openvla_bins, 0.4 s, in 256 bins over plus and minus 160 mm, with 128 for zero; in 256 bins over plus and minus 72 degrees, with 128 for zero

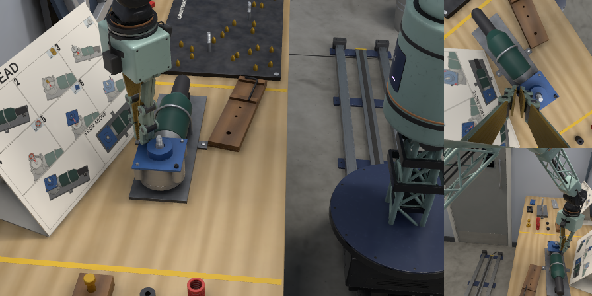R -160 -36 1235, 0 75 66, 64 51 -58, 8. Camera 889, 0 -75 -66

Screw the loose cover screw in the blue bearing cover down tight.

128 127 127 127 103 106 33
